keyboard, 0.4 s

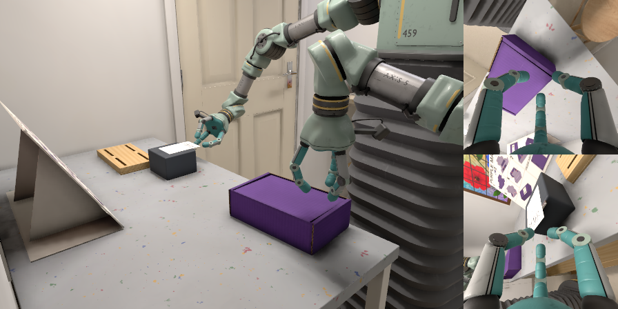R -119 342 1128, -50 29 -82, 24 95 19, 26, tips 0 -21 147, 19 10 146, -18 10 146. L 166 280 599, 0 99 10, 35 9 -93, 44, tips 0 30 146, 26 -15 147, -26 -15 147. Base. Camera 416, -1 33 94, 100 3 0

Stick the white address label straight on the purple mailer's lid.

R> a13 s20 x9 thumb 0 5 0 index -4 -2 0 middle 3 -2 0
